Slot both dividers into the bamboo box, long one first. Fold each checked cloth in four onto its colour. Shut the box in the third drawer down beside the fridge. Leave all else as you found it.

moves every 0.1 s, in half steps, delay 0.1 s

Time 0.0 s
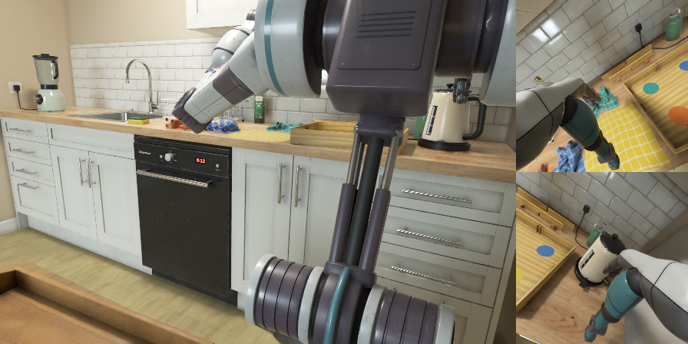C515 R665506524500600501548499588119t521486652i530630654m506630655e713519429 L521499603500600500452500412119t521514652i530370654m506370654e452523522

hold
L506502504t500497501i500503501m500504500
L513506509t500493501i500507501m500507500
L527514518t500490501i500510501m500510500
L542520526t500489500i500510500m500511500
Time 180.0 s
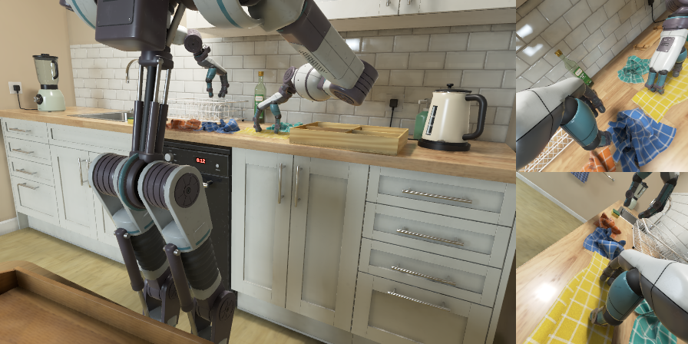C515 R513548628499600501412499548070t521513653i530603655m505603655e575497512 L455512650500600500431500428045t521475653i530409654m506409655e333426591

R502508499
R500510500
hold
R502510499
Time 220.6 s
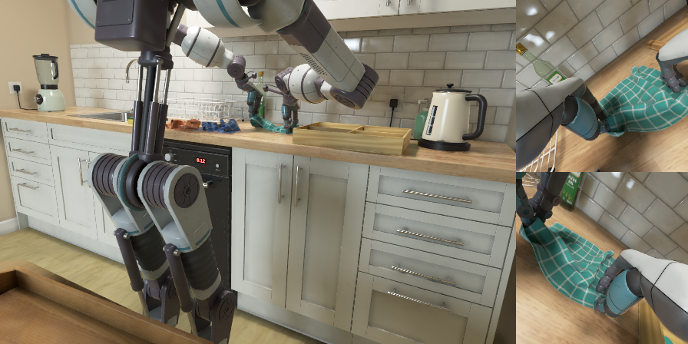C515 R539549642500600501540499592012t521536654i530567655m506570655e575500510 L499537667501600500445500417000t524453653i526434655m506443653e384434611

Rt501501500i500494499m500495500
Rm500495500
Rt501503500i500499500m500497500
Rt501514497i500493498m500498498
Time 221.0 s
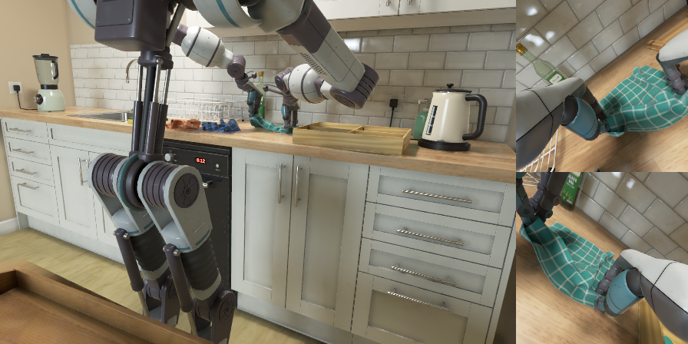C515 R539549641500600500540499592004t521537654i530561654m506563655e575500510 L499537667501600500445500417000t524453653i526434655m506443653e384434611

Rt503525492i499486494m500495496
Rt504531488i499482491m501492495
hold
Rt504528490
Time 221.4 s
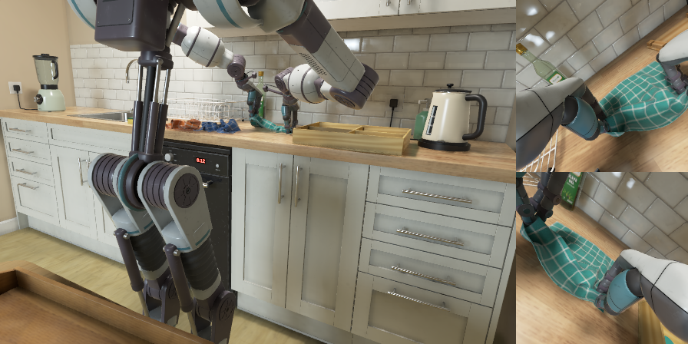C515 R539549641500600501540499592000t521543653i529560654m506560652e575500510 L499537667501600500445500417000t524453653i526434655m506443653e384434611

Ri500481492
Rm500494497
hold
Rt504529489m500493497
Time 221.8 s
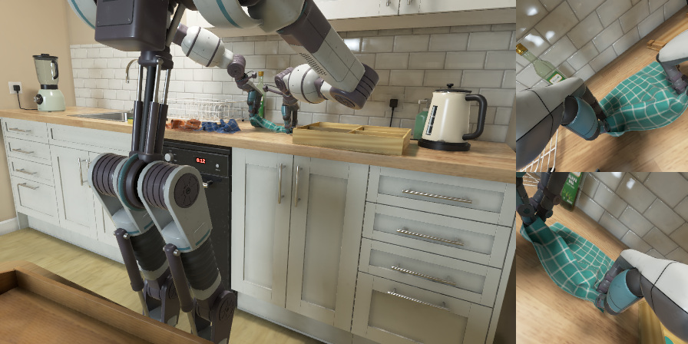C515 R539549642500600501540499592000t520542653i528560654m506560653e575500510 L499537667501600500445500417000t524453653i526434655m506443653e384434611

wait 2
R504504498 L501500502
R508494498 L501496502
R515476499 L502490504
R518456500t504530489 L505484504
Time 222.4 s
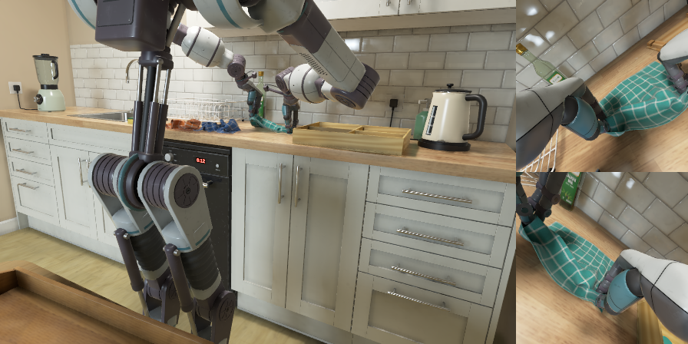C515 R541548641501600501540499592000t520542653i528560654m506559653e575500510 L499536667500600500445500417000t524453653i526434655m506443653e384434612

R520448499e518470500 L504484503
R524448499e518468500 L504484503
R528448502500502500500e516472501 L506480504
R530450501498504501500 L513474504500498500500
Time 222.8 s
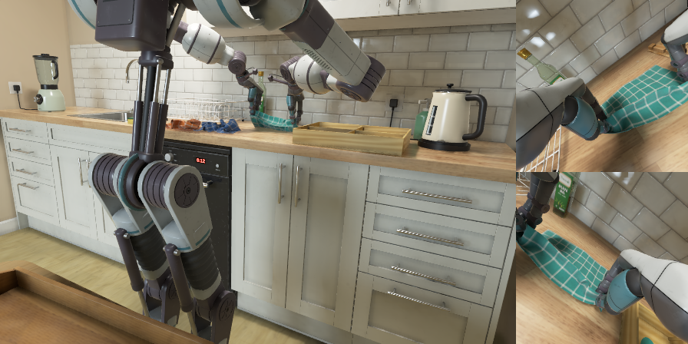C515 R545537641501600501540499592000t520542653i528560654m506559653e579494510 L500532668501600500445501417000t524453653i526434655m506443653e384432611

R534454501498504501500 L519472502498494501500
R539454502500506500500 L521466502500494500500
R541456501500506500500 L523466502501494502500e522478500
R539456502498506501500 L521468502501494502500e525478501
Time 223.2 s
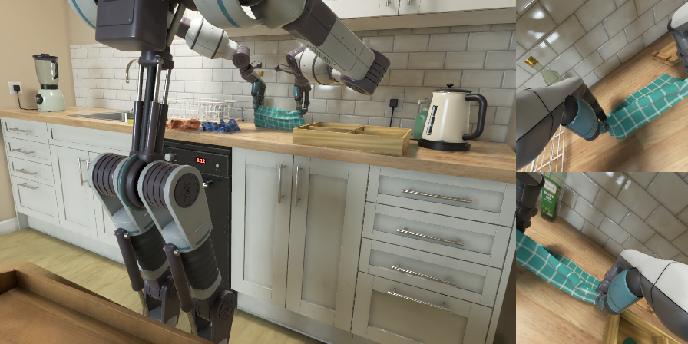C515 R554525642501600501544499590000t520542653i528560654m506559653e583488510 L504525669500600500448500415000t524453653i526434655m506443653e388428611

R537458501498506501500 L524464503500494500500e522480500
R535462502500506500500 L520470503500494500500
R526472502500504500500 L514478502500496500500
R516484501 L509488500
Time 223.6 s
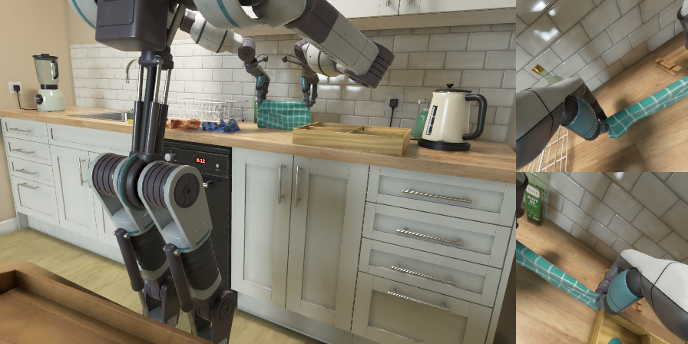C515 R561517642500600501547499588000t520542653i528560654m506559653e584484510 L509518669500600500451500413000t523453653i526434655m506443653e391425611

R508492498 L504494500
hold
hold
R500502500 L498502501
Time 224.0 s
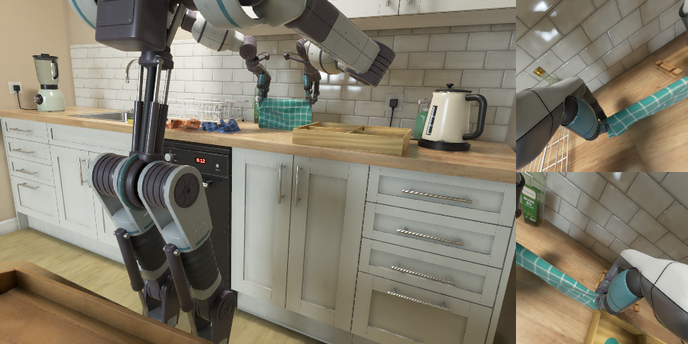C515 R562515642500600500548500588000t520542653i528560654m506559653e585483510 L510517669500600500452500412000t523453653i526434655m506443653e392425611

hold
R500502500
R497506495 L497506495
R494514488 L494514488
R488526477 L486526478
R484534468e510516475 L482534469
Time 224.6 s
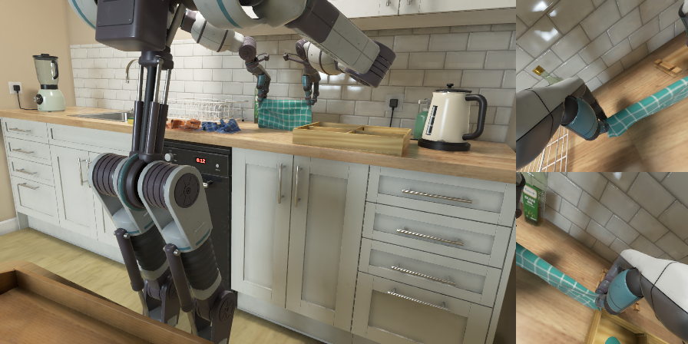C515 R561517641500600500547500588000t520542653i528560654m506559653e585484509 L509518668500600500452500412000t523453653i526434655m506443653e391425611

R479540464e510518470 L479542464
R478540462e509522469 L478544462
R478546457e507526470 L477546460
R478546457e507526470 L476546458
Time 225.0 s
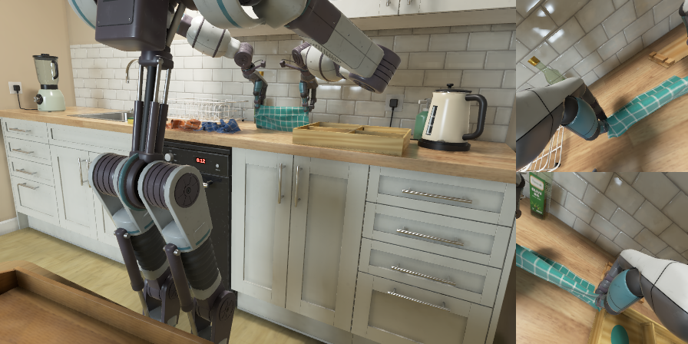C515 R557526632500600501548499588000t520542653i528560654m506559653e588490501 L504528659500600500452500412000t523453653i526434655m506443653e386429611

R479542459 L477540460
R478538462 L477540460e484514499
R477534460 L478536462e486512498
R480526461 L479528464e483512497
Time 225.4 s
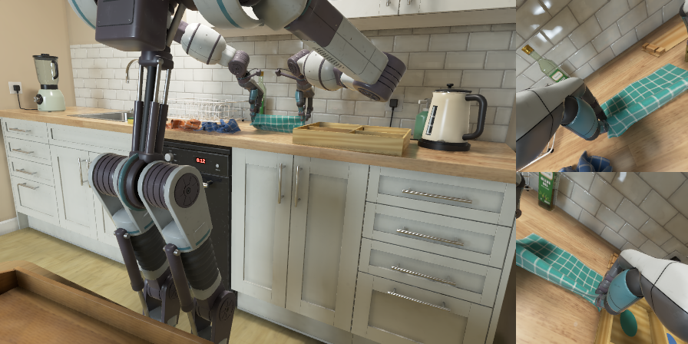C515 R552534625500600501548499588000t520542653i528560654m506559653e588494496 L500535652500600500452500412000t523453653i526434655m506443653e382432611

R481522463 L479522464e480510497
R479522464 L480524461
R481522467 L481522467
R487520475 L485520476
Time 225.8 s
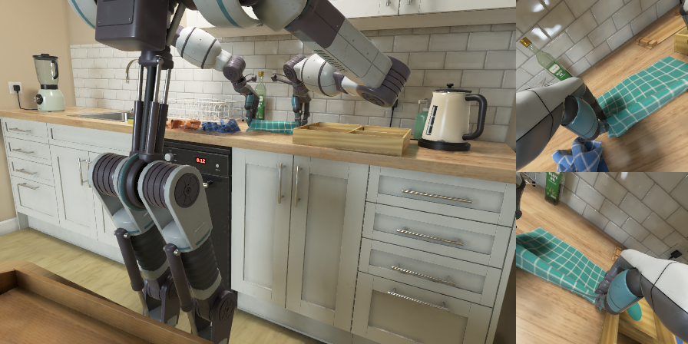C515 R548539616500600501548499588000t520542653i528560654m506559653e590497490 L495541643500600500452500412000t523453653i526434655m506443653e378435610

R492522484 L493522486
R496524493 L497524495
R501524502 L500526500
R504524507 L503524505e513508503
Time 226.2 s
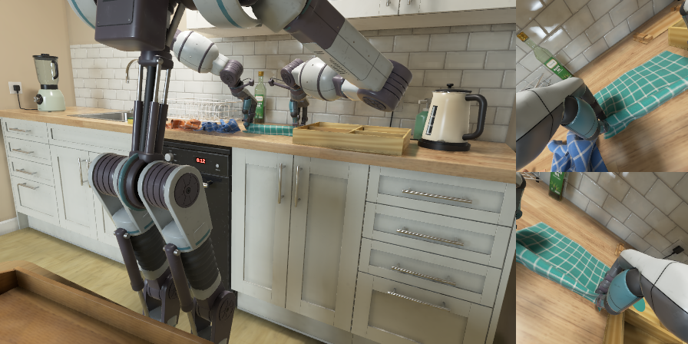C515 R546544612500600500548500588000t520542653i528560654m506559653e589500487 L493545640500600500452500412000t523453653i526434655m506443653e377438610

R503524505 L504524507
R504522503 L503520505
R504516503 L499516503
R502510504 L499512503
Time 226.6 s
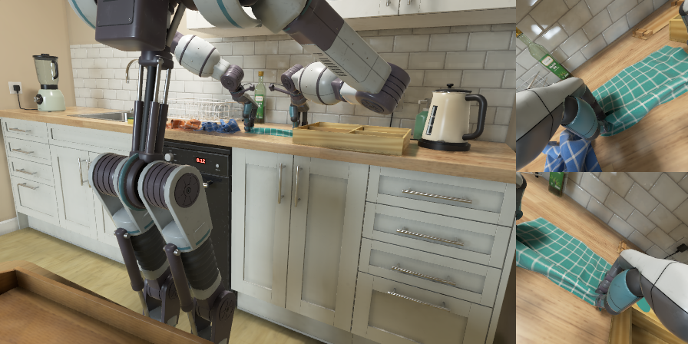C515 R547549614500600500548500588000t520542653i528560654m506559653e588502487 L494550641500600500452500412000t524454653i526434655m506444652e379440611

R501508502
hold
hold
R502500499 L500504500
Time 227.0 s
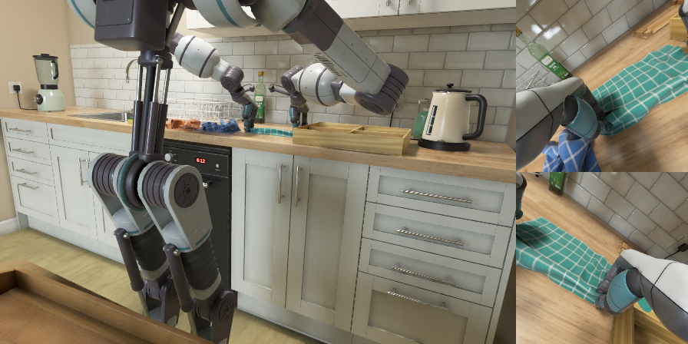C515 R546549614500600500548500588000t520543653i528560654m506559653e588502487 L494551641500600500452500412000t524454653i526434655m506444652e379441611

R500494496e508492498 L498496496
R497482490 L495482489
R496468484 L492470484
R491466478 L489466479e484476495
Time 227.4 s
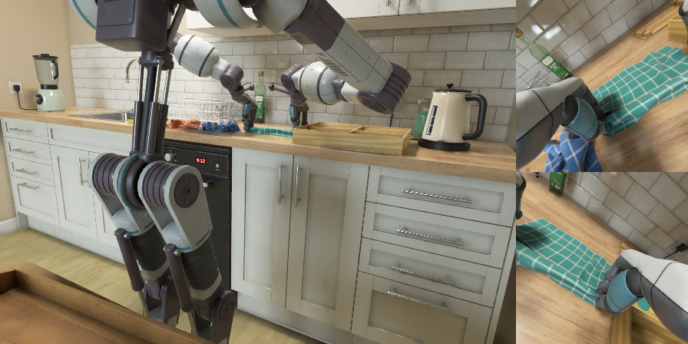C515 R546546612500600500548500588000t520542653i528560654m506559653e590500486 L493547639500600500452500412000t524453653i526434655m506444652e377439611

R485474472 L488474472
R483488466 L483486466
R482498464 L479500464
R483506471 L483508471
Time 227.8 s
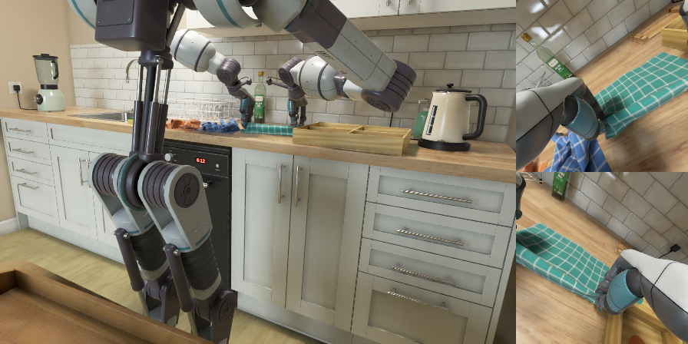C515 R543542606500600501548499588000t520542653i528560654m506559653e591500484 L490544633500600500452501412000t524453653i526434655m506444652e374437610

R487510480 L489512479
R495520489 L495520489e503504501
R502524499 L500524500
R505526504 L503526505
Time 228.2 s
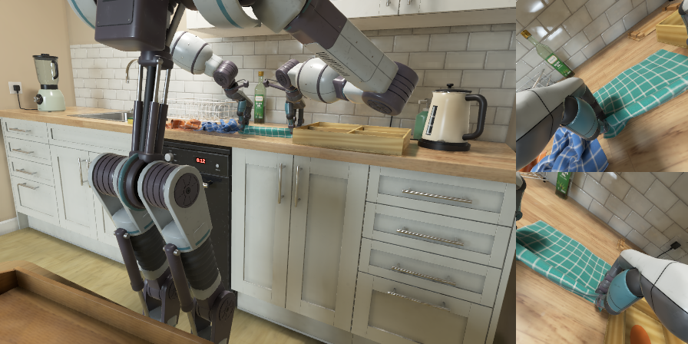C515 R541545602500600501548499588000t520542653i528560654m506559653e591501481 L488547629500600500452501412000t524453653i526434655m506444652e371439609

R503526505e498502501 L503524505
R501520502 L502518504
R501510502 L499512503
R500508500 L498512501
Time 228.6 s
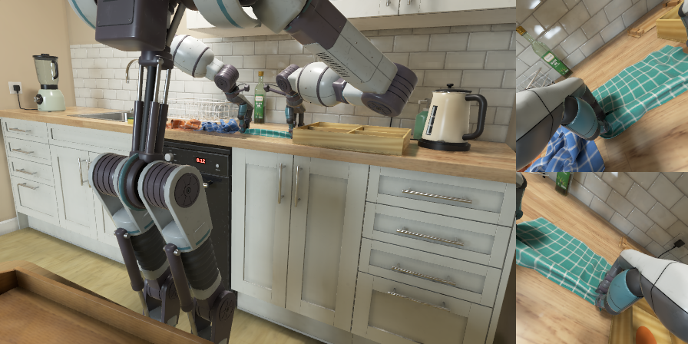C515 R541549603500600500548500588000t520543653i528560654m506559653e591502481 L489550630500600500452500412000t524454653i526434655m506444652e373441610

hold
hold
R503506501
hold
hold
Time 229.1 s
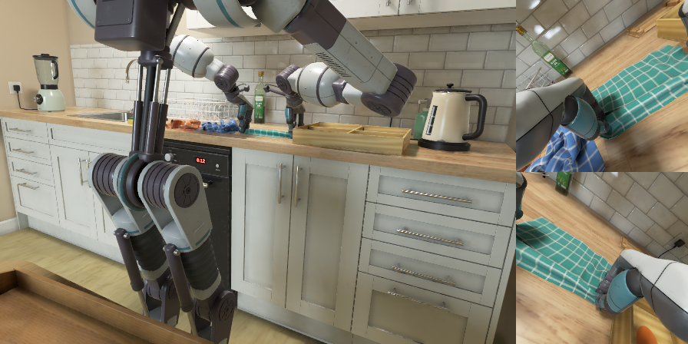C515 R541549603500600500548500588000t520543653i528560654m506559653e590502481 L489550630500600500452500412000t524453653i526434655m506444652e373441610

hold
R499506498t504529489i500482492 L497510499i503521491m500504498
R498506496t503517494i501497499m500504500 L495510496t500485494i503510496m500493501
R499506494t501495499i501518502m499521502 L495510494t498509500i503487501m499476504
R498504492t501479500i500530502m500535502 L495510494t498526501i504472501m500461505
R496506493t501473501i500534499m500529501 L497508495t497530501i501475500m500468502
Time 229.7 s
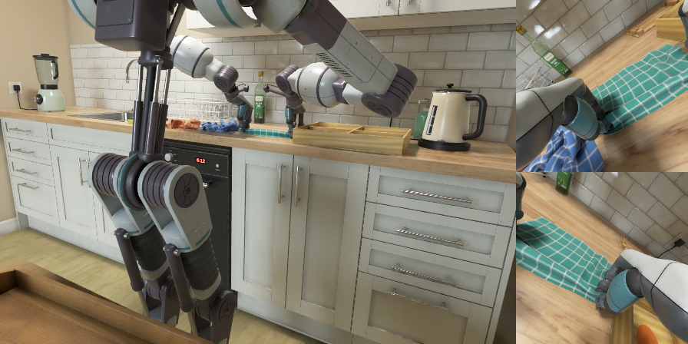C515 R541549602500600501548500588000t521544652i530564655m506566653e591503480 L488550629500600500452500412000t524453652i528432655m506438652e372441609

R498506496t500481501i500530498m500517500 L497508495t499528500i502480499m501480498
R500506496i500522497 L497508495t500519498i502483497m501484497
R500504496i500513498m500503500 L497508495i502487498m500494500
R497504495i500499501m500503500 L496506493i500497500m500500501
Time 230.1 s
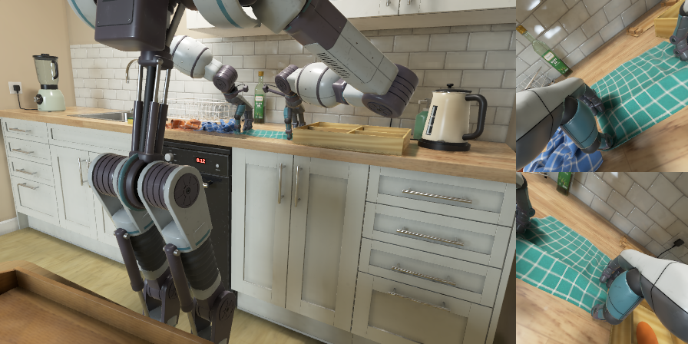C515 R540549601500600500548500588058t522520653i530603653m506595654e591503479 L488551628500600500452500412064t521485652i531401653m506400653e372442609

R496504493i500493502 L495506491t501493501i499505501m500502501
R496504493i500492502 L495506494t501480500i499513501m500503500
R497504495t500503500i500499501m500499500 L495506494t502469497i499517499m500506499
R495506496t500508499i500499500m500497500 L495506496t503470495i500516498m500507499
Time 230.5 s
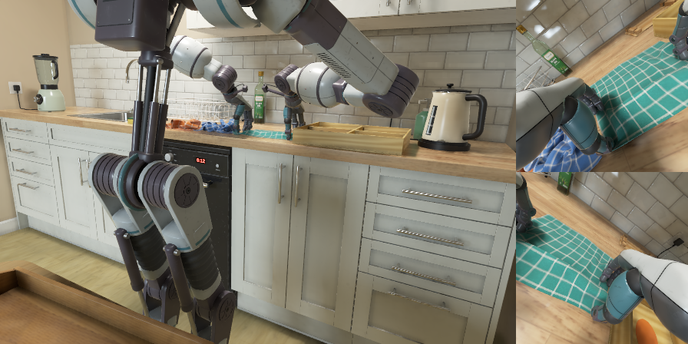C515 R540549599500600500548500588058t521520653i530599654m506598654e591503479 L487551627500600500452500412059t521482652i530404654m506401654e371442609

R495506496t501512499i500496500m500496500 L497506495t502482497i500511498m500508499
R496504493 L496504493t500497501i500504500
R496504493t500504500m500497500 L496504493t499505503i500500501m500504501e500496500
R496504493m500497500 L496504493t499507503
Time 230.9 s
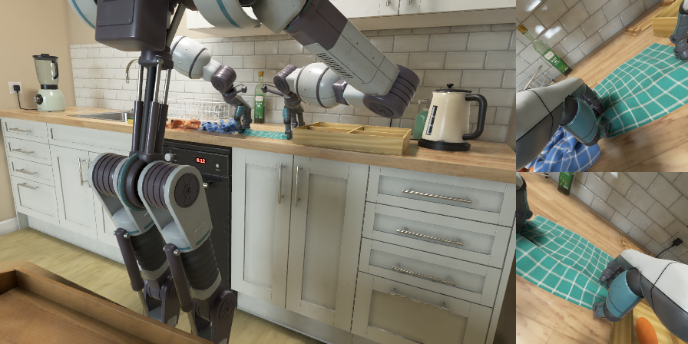C515 R539549598500600501548499588045t522530652i530597655m506594654e591503478 L486551626500600500452500412019t523454649i530419652m506411653e370442609

R495504494t499499500 L496504493t499506502i500499501m500502501
Rt499491501i500498500m500501500
Rt499489501i500501500m500505500 Lt499505501
Lt499505501
